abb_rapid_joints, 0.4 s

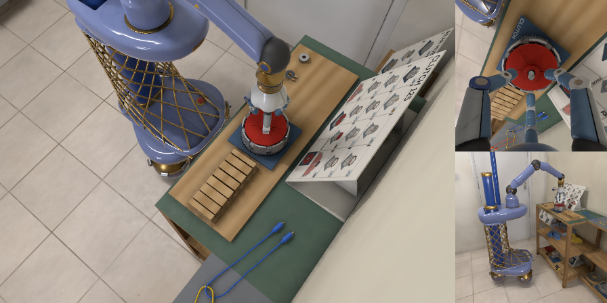R joints 28 42 30 83 -23 61 2, 588 -85 947, 0 -1 -100, 100 7 0, 53, tips 0 -35 148, 29 17 147, -30 17 148. Torso joints 538. Base. Camera 858 -518 1838, -29 29 -91, 78 63 -5
MoveAbsJ [27.8,42.3,29.6,82.5,-23.0,61.3,2.4], vmax, fine, tool0;
g_MoveTo 52.9;
Set_thumb [0.0,-35.1,147.8];
Set_index [29.4,17.1,147.5];
Set_middle [-29.8,16.8,147.8];
Set_torso [537.9];
Set_base [0.0,0.0,0.0];

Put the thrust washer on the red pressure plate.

g_MoveTo 142.1;
Set_thumb [0.0,-81.0,146.9];
Set_index [70.7,40.5,146.7];
Set_middle [-70.5,40.8,146.9];
